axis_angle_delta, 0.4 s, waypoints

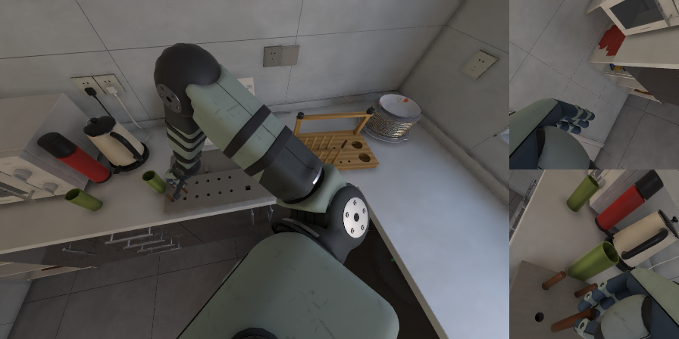R 521 -92 922, -1 0 -100, 95 31 -1, 4, tips 13 30 104, 20 47 105, 5 46 105, -8 35 48. L 411 457 1154, 0 0 -100, -82 -58 0, 81, tips 13 10 103, 18 -89 104, 3 -89 105, -11 -90 102. Base. Head -48 56. Camera 102 -51 1501, 37 -41 -83, -74 -67 0

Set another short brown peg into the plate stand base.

right position: -1.6 -8.6 3.0; rotation: -0.01 -0.02 -1.00 11.9; gripper: 0.0; thumb: 0.1 0.5 -0.1; index: -0.1 -0.4 -0.1; middle: 0.0 -0.3 -0.2; ring: 0.0 0.0 0.0
left position: 0.0 0.0 0.0; rotation: 1.00 -0.07 -0.01 0.1
base: 0.0 0.0 0.0
head: 0.1 0.0
